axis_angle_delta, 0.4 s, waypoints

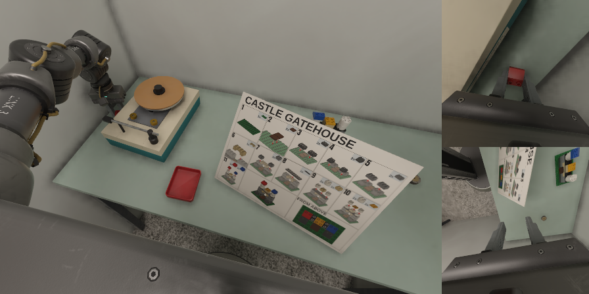R 379 -329 405, 0 0 -100, 100 2 0, 43. L 603 563 20, 0 0 -100, -30 95 0, 30. Base. Camera 120 16 626, 56 13 -82, 23 -97 0

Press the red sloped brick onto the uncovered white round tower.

right position: 0.0 0.0 0.0; rotation: -0.90 -0.42 0.14 0.1
left position: 0.0 0.0 3.0; rotation: 0.07 0.00 -1.00 0.5; gripper: 0.0
base: 0.0 0.0 0.0
